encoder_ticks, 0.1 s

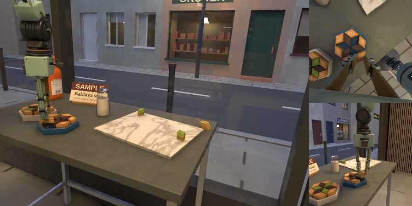R joints -20 28 129 0 23 71, 569 192 97, 0 0 -100, -78 -62 0, 33. Torso joints 223. Base. Camera -41 -590 420, 88 39 -28, 42 -91 5
1825,2368,3513,2047,2311,2859,33,223,0,0,2048

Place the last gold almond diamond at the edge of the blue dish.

1826,2368,3513,2052,2310,2854,33,223,0,0,2048
